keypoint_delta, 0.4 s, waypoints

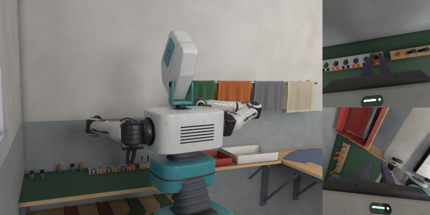R 202 438 1670, -5 99 13, 65 13 -75, 34. L -181 563 1767, -16 89 43, 94 1 34, 21. Base. Camera 609, 0 13 99, 100 -2 0

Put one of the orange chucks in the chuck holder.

R500500500 L500500500513500505487500495
